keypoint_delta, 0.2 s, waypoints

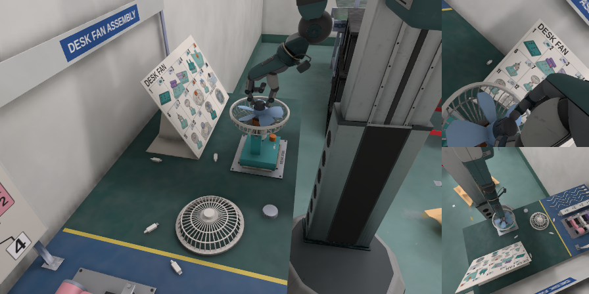R 98 405 701, -1 100 0, -95 -1 31, 16, tips 17 25 125, 15 69 126, 6 43 70. Base. Camera 608, -2 63 78, 100 4 0

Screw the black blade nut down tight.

R500499500488501504512501496t482509499i516491499m500500500 B500500500
